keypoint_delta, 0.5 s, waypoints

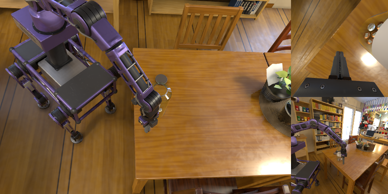R 105 974 382, 6 100 -8, 77 0 64, 1. Camera 1717, 9 87 49, 100 -10 0

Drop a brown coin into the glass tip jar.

R505358504502501511490501510
